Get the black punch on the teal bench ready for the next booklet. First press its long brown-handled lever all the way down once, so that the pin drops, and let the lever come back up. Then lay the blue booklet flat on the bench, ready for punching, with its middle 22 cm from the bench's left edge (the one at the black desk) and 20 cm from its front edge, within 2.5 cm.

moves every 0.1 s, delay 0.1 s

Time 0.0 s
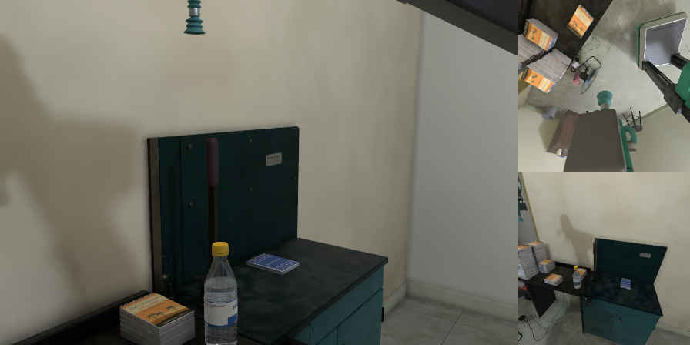C509 R479478382499600500596501529040e502440379

hold
R500503505502500500500
R500507513504500500500
R499513525508500499500
R497520536511500498500
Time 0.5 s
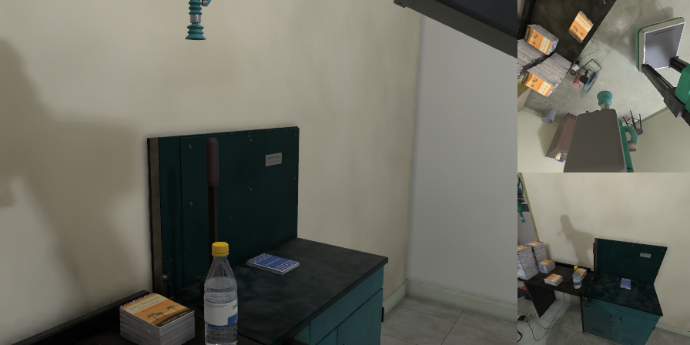C509 R479480385499600504596500529040e502442380

R495524544514499495500
R494525547515499492500
R494525546514500490500
R493526547514501489500
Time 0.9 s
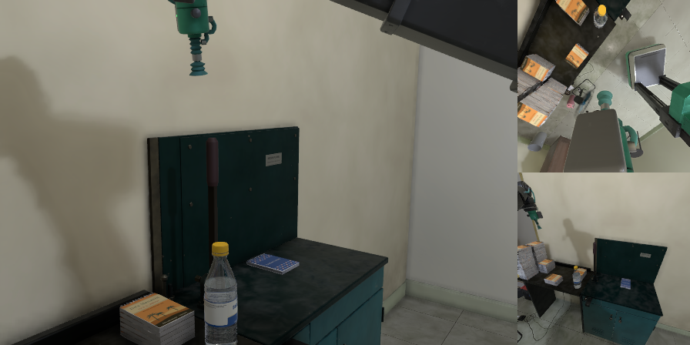C509 R478490403508597524595485528040e498451387

R493525546513501489500
R492526547514501488500
R492525546513501487500
R491524547513501487500
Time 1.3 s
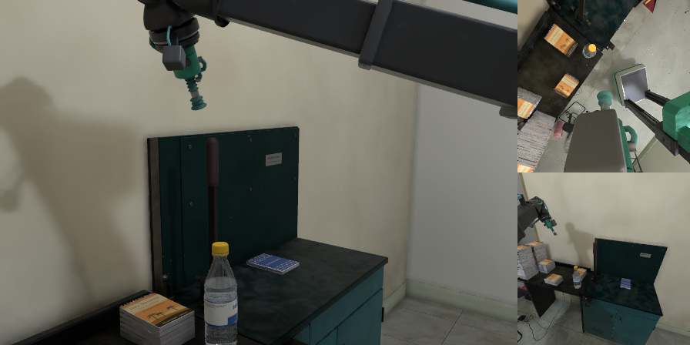C509 R475501423524588541591464522040e488463397

R491524548513502487500
R491524546513502488500
R491524547513501489500
R491523547513500490500
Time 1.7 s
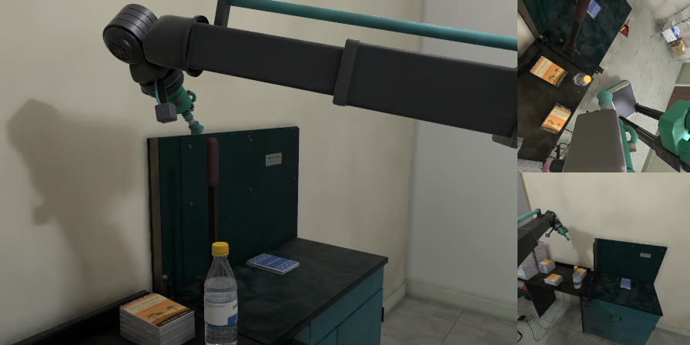C509 R471511443541573555583445511040e476478408

R491523547513500490500
R492523548513500490500
R493520547513500490500
R494518549514500490500
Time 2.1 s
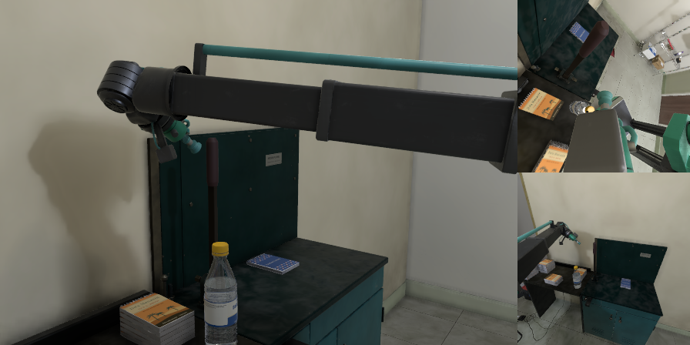C509 R468521463551555567573432500040e468494421

R496515542512500492500
R498510530508500495500
R500504518505500497500
hold
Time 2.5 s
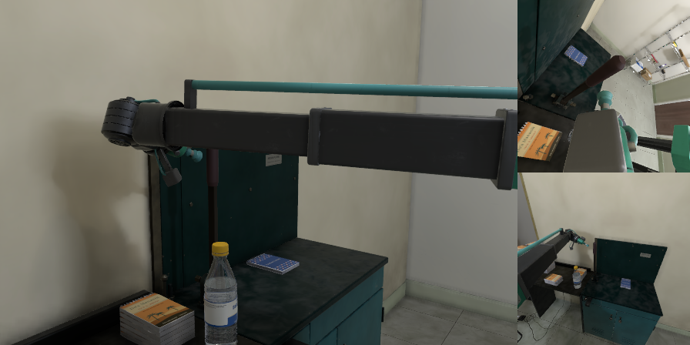C509 R467526479556539573566425489040e463507433

hold
hold
R501500501
R503501508
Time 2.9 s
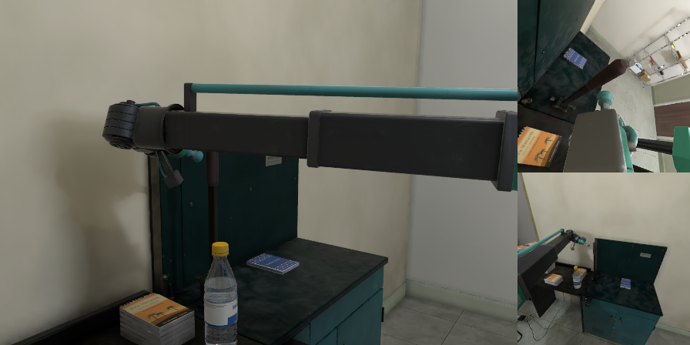C509 R467526479556537574565425488040e463509435

R507502515
R511501521499500501500
R515500523497500502500
R521500529495500504500
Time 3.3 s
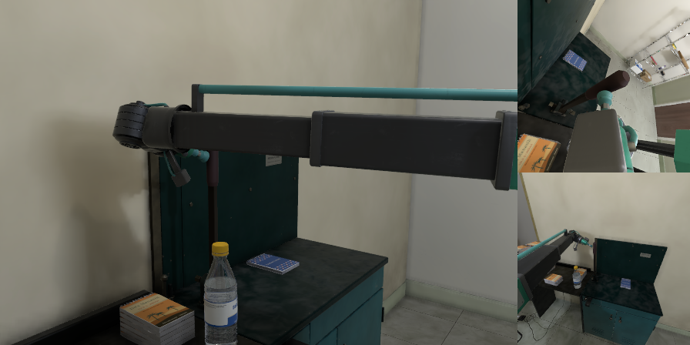C509 R470527486556539573566425489040e465509440

R528502537493500505500
R534506546491500507500
R538511551490500508500
R539516552489500508500
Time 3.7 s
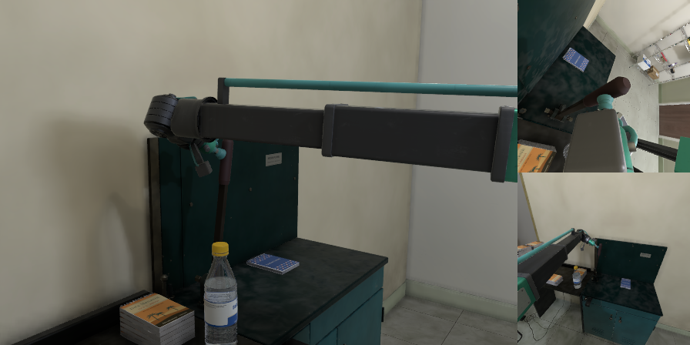C509 R480529499552550569572430497040e476506452

R538520551489500508500
R536524548489501508500
R535530547489501508500
R534536545489500508500
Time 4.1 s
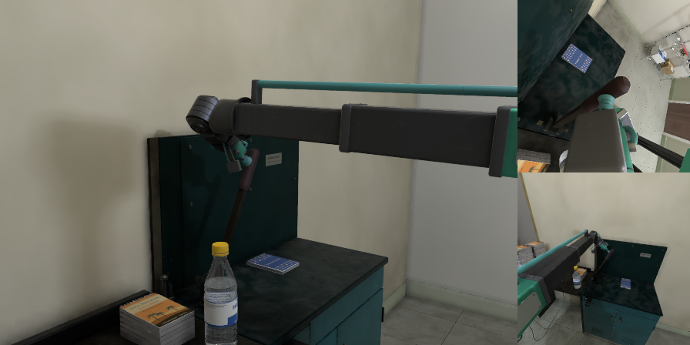C509 R494537518546565560579439507040e491506472

R532541542489500508500
R528545537487500509500
R525549534485500511500
R521550530484500511500
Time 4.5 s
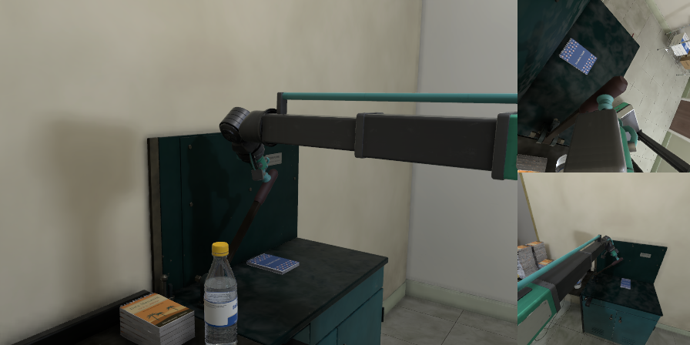C509 R506551533536580548586451516040e505512491

R518549526486500510500
R515545520490500507500
R511539515494500504500
R507533510
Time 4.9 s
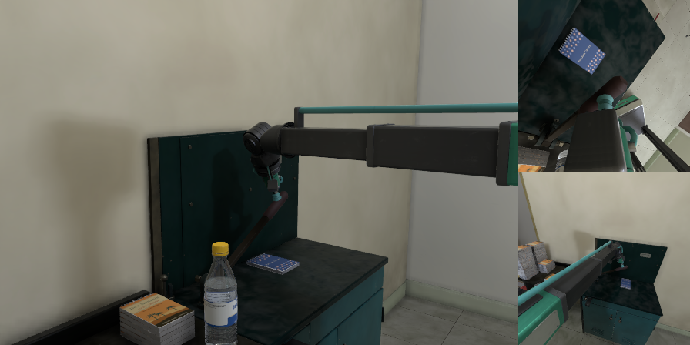C509 R512565541525590534591466523040e516520506

R505529508
R503523505
hold
R500515502
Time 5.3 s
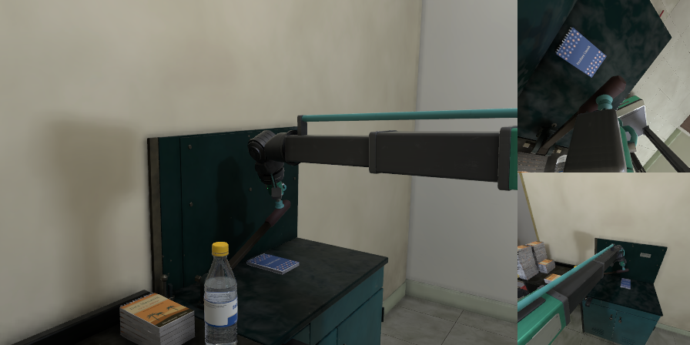C509 R514570543524591533592467523040e518525509

hold
R500514501
R499506499
R497496496
R493483490505500496500
R489474486510500492500
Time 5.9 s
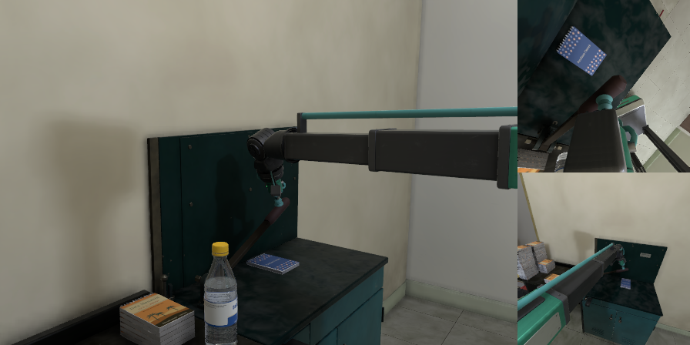C509 R513567541524591533592467523040e518522508

R486470482513500489500
R484469480515501488500
R483470477514501489500
R481470474512500491500
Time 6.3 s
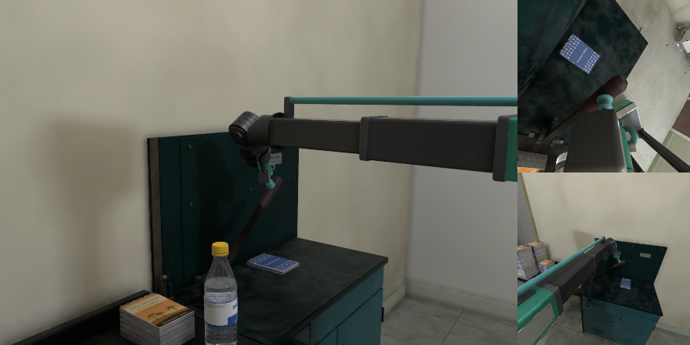C509 R506552533535581547586452517040e508513494

R479471471510500492500
R477473470510501492500
R475475467510501492500
R474477466510500493500
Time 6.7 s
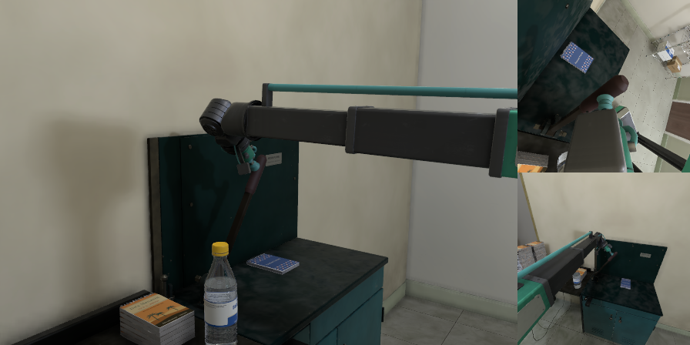C509 R496538519545567559580440508040e495507476

R473480464509500493500
R471483461509500493500
R470487460509500493500
R470491460509500493500
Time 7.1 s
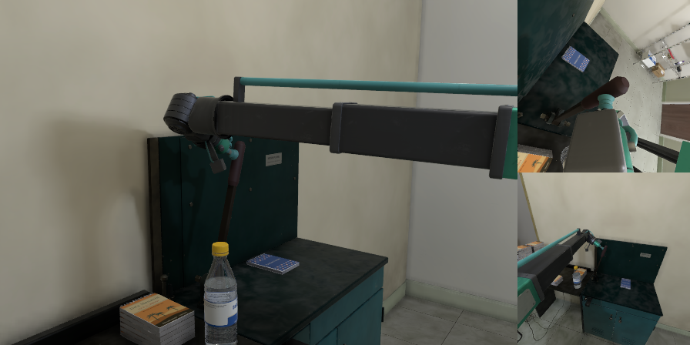C509 R484529503551553568573431499040e481505458

R474495464508500494500
R479498471507501495500
R484500478504501497500
R488500484502500499500
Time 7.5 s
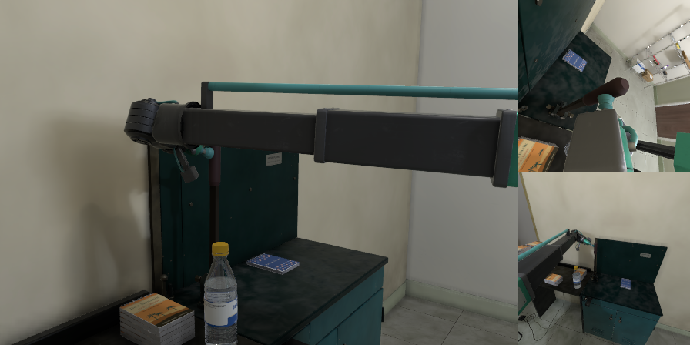C509 R472527488556540573566426490040e468508442

R492501489
R496500494
R499500498
hold
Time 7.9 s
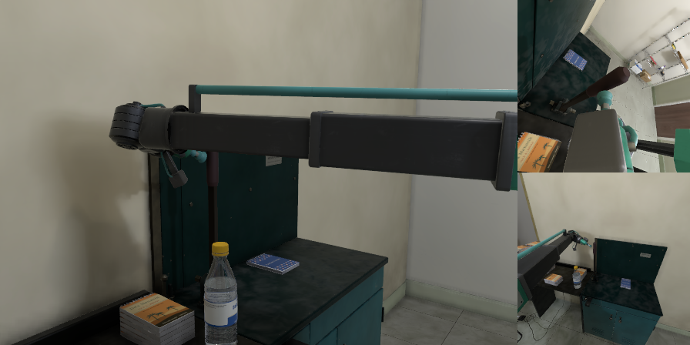C509 R468527483556538574565425489040e464509438

R501500499
R508500495498500501500
R519501490495500503500
R534502483491500506500
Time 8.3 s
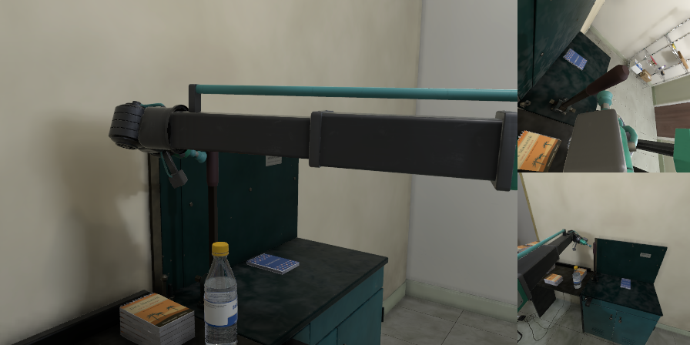C509 R469527482556539573566425489040e465509437

R544503480489500508500
R550507485488500510500
R552513495487500510500
R546520511487500509500
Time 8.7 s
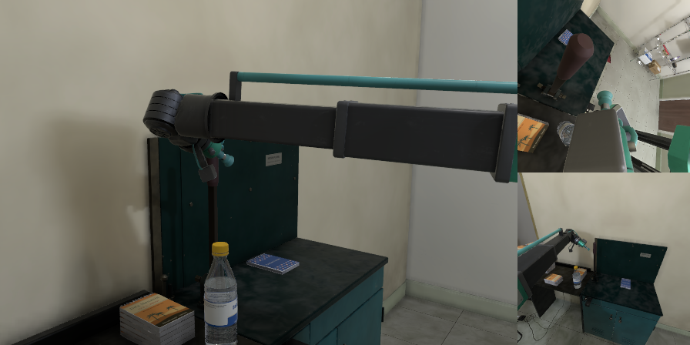C509 R486529475550555567574432500040e485503433

R539525526487500509500
R528528536487500510500
R520529542487500510500
R514531546486500510500
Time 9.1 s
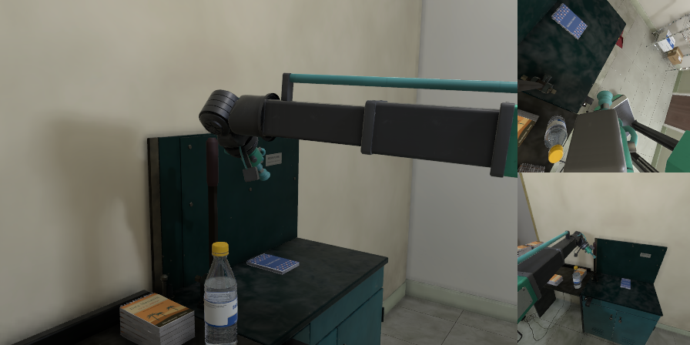C509 R503538483541573555582444512040e505504444

R510531547486500510500
R507531547487500510500
R505531546488500509500
R503532547487500509500
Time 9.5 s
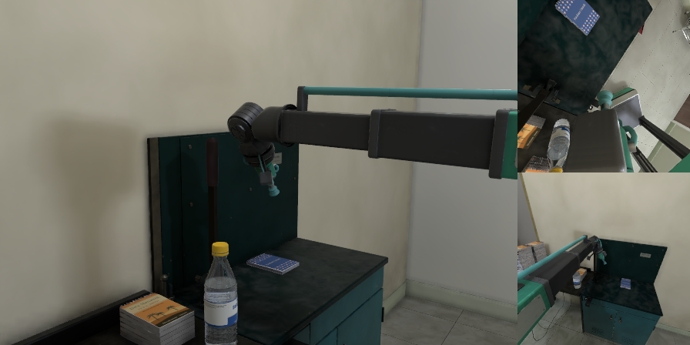C509 R508551502530587539589460521040e513510468

R501532546487500510500
R501533545487500510500
R500534545487500510500
R499535545487500510500
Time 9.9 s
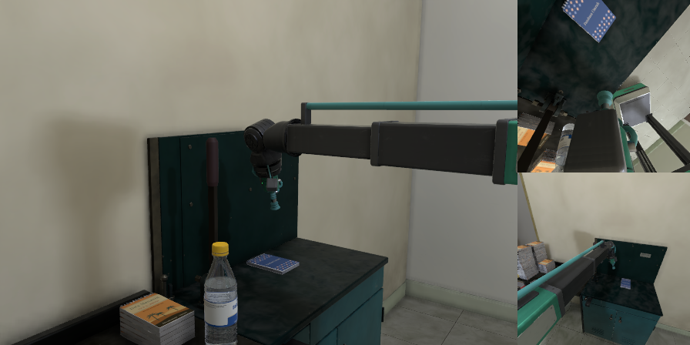C509 R509565522517596522594478526040e519518494

R499537544487500509500
R499537541489500508500
R500540541492500507500
R500542537495500504500
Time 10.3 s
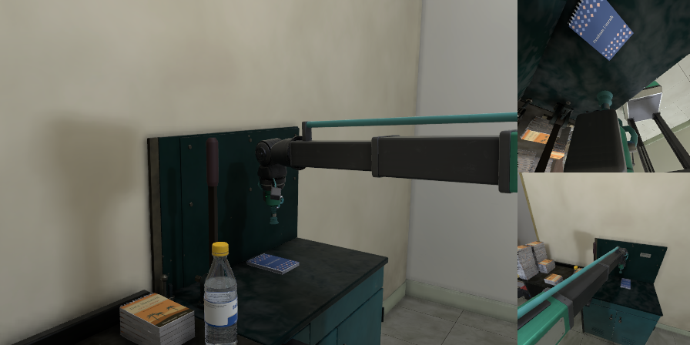C509 R509580540504600504596495529040e523530519

R501541532
R502534522
R503526513
R502513505
